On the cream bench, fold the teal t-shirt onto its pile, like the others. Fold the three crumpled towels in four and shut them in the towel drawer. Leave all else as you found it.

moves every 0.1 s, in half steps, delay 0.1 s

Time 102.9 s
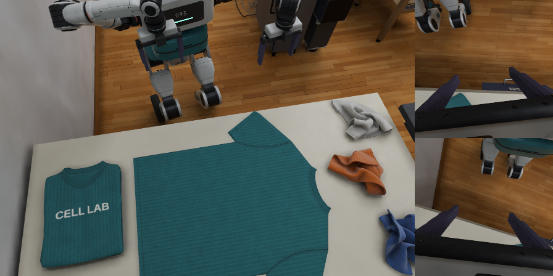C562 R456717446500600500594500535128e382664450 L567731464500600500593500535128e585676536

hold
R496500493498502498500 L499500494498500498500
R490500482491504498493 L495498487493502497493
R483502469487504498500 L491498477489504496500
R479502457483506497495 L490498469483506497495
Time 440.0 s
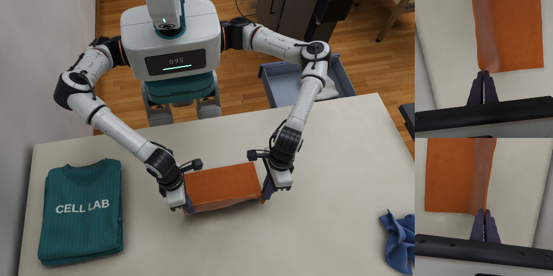C562 R484736310524594477516472405003e408654369 L544735321491595471484528595005e583670410

R490510531492500500500e475486509 L492510530491500498500
R492510530490500500500e477490507 L492512530491500498500e520494529
R493510528490502500500e483488507 L492512530492500500500
R493514528490502500500e487488509 L493514528489500498500
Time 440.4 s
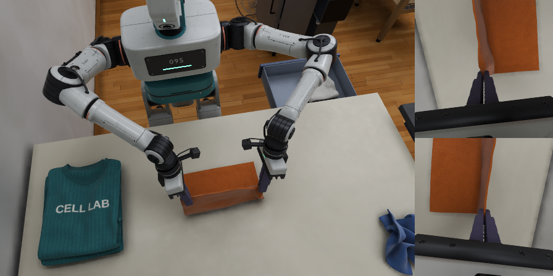C562 R482739317524592470516465408003e403651371 L542738328492593464484534592005e587669417

R491516526488500500500e485492507 L493516528489500498500
R491516526488500500500e484498503 L493518528489500498500
R493518526487500498500e485502499 L493518526489500498500
R493520526487500498500e487506497 L493520526487500498500
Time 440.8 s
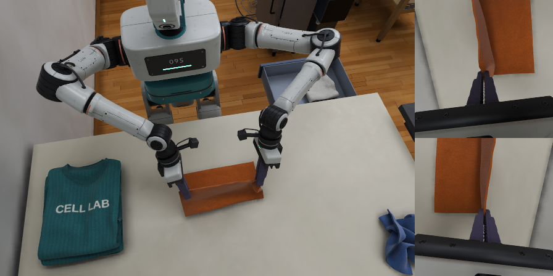C562 R480743324524588460515456412003e399650371 L541742334494589455484544589005e592671422

R493522526487500498500e489510496 L493522526487500498500
R495522526488502500500e497506496 L493522526489500498500
R495520524488502500500e506500499 L493522524489500498500
R493520524487500498500e508500498 L493522524487502498500
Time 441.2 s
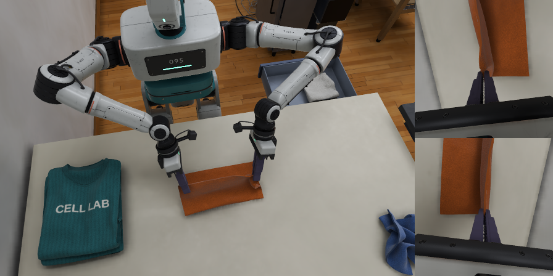C562 R479747329525585453515449415003e399651371 L539746339495585448485551585005e595674427

R493520524487500498500 L495524524487500498500
R495522524488502500500 L495522524489500498500
R494524522488502500500 L493522524489500498500
R494524522489500498500 L495526524489500498500
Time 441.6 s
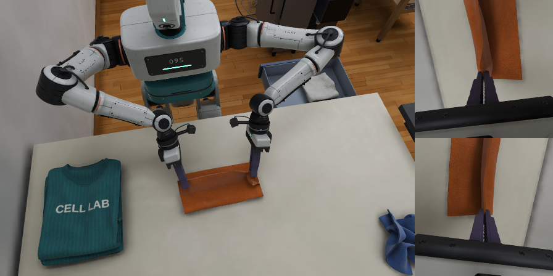C562 R478751334525580445514441421003e401653369 L538751345496580440486559580005e597678431

R494524522489500498500 L494526522489500498500
R494526522488500500500 L494524520489500498500
R494524522490500500500 L494524520489500498500
R495522517491502498500 L496524519491500498500
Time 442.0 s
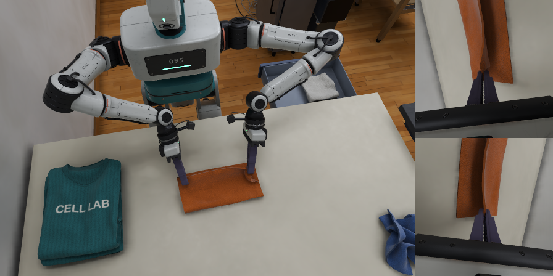C562 R477757339525575438513434426003e404659366 L536756349497575433487566574005e599684433

R495522515494502499500e521520492 L495524517494500499500
R497520513494500501500e519514494 L497520515
R498514511e513512495 L498514511498500498500e503522504
Re505506497 L497506505
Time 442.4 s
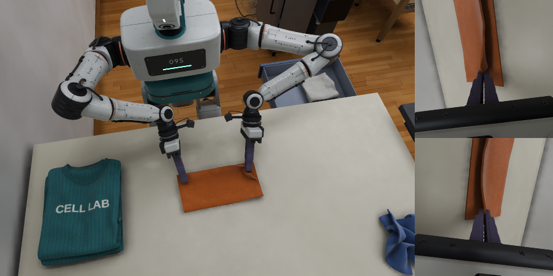C562 R476761342525572435513431429003e408662365 L536761353498572430487569571004e600688433

hold
R500500500500500498500 L500500500
hold
hold
